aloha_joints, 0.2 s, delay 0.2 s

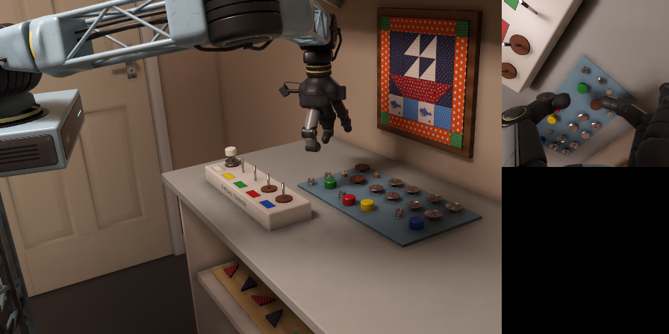R joints 33 81 78 98 -82 77 12, 734 149 116, -1 0 -100, 62 78 -1, 47, tips 0 -37 158, 30 124 157, 0 34 160, -30 124 157. Torso joints 579. Base. Camera 351 -1065 541, 15 93 -35, 98 -19 -8
[0.578, 1.407, 1.361, 1.715, -1.423, 1.348, 0.204, 0.31, 0.000, -0.037, 0.158, 0.030, 0.124, 0.157, 0.000, 0.034, 0.160, -0.030, 0.124, 0.157, 0.579, 0.000, 0.000, 0.000]

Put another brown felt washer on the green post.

[0.407, 1.507, 1.350, 1.386, -1.468, 1.363, -0.335, 0.31, 0.000, -0.037, 0.158, 0.030, 0.124, 0.157, 0.000, 0.033, 0.160, -0.030, 0.124, 0.157, 0.585, 0.000, 0.000, 0.000]
